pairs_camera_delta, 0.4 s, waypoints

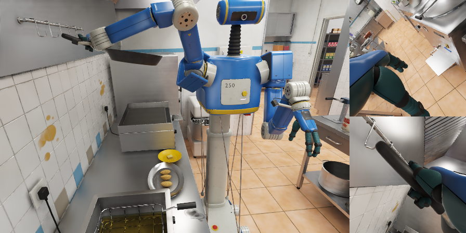R -413 -297 903, -54 46 70, -18 -88 44, 0, tips 55 102 76, 22 39 74, 6 34 66. L 492 113 751, 3 93 37, -8 -36 93, 96, tips 15 12 123, 21 -106 124, 4 -106 125. Base. Camera 793, -2 -93 -37

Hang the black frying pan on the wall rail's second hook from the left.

R: position x=+6 y=-48 z=-3 rotation rx=+1.8 ry=+6.8 rz=+0.4 thumb thumb_x=+9 thumb_y=-6 thumb_z=+5 index index_x=+0 index_y=+1 index_z=-5 middle middle_x=-1 middle_y=+5 middle_z=-7 | L: position x=+1 y=+1 z=+0 rotation rx=+0.0 ry=+0.0 rz=+0.1 | base forward=+0 left=+0 turn_left=+0.0
